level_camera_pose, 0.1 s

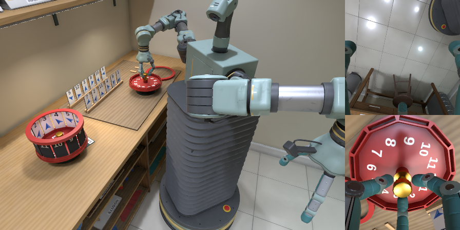R -150 632 1239, 0 100 0, -100 0 -9, 34, tips 0 -25 147, 22 13 146, -22 13 147. L 329 419 295, 0 100 0, -43 0 90, 142, tips 0 82 147, 71 -41 147, -71 -41 147. Base. Camera 759, 2 61 79, 100 -3 0
R463658560500600500400500491034t500500500i500500500m500500500 L582605324500600500457500590142t500500500i500500500m500500500 B500500500

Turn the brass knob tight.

R463658560500600500400500499024t500506500i496498500m504497500
